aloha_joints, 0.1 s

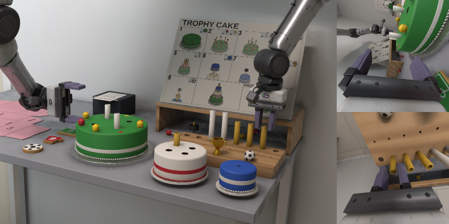R joints -45 60 -57 99 -28 -33 140, -128 -392 104, 1 0 -100, 67 74 1, 26. L joints 1 17 -42 53 101 -98 -46, 149 96 110, -64 -77 0, 0 0 -100, 94. Torso joints 649. Base. Camera -1219 235 465, 92 -29 -26, -29 -96 4
[0.024, 0.289, -0.728, 0.930, 1.766, -1.705, -0.798, 1.00, -0.779, 1.044, -0.992, 1.719, -0.487, -0.576, 2.435, 0.27, 0.649, 0.000, 0.000, 0.000]

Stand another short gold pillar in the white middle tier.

[0.025, 0.288, -0.728, 0.930, 1.766, -1.705, -0.798, 1.00, -0.744, 1.006, -1.001, 1.653, -0.462, -0.546, 2.408, 0.27, 0.649, 0.000, 0.000, 0.000]
